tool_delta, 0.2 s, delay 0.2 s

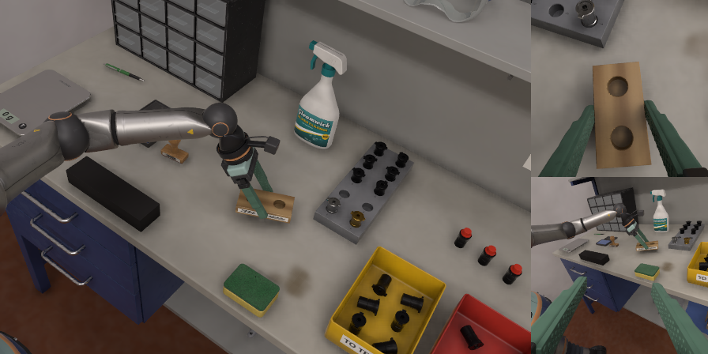R 33 640 181, -13 28 95, 95 31 4, 80. L 96 866 750, 48 88 -9, -17 -1 -99, 59. Camera 917, 8 72 69, 99 -11 0

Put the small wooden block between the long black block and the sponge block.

R500500500 L479527481495500509490
